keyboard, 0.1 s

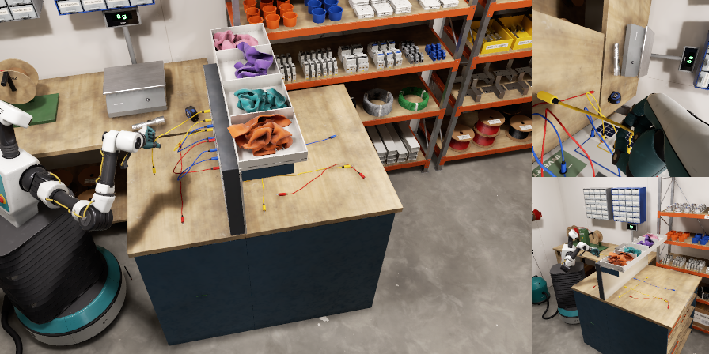R -473 1412 1496, 67 65 37, -60 17 79, 0, tips 16 42 107, 19 51 108, 6 45 63, -10 43 56, -22 42 51. Base. Camera 1691, -2 73 68, 100 3 0

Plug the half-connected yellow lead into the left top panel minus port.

-
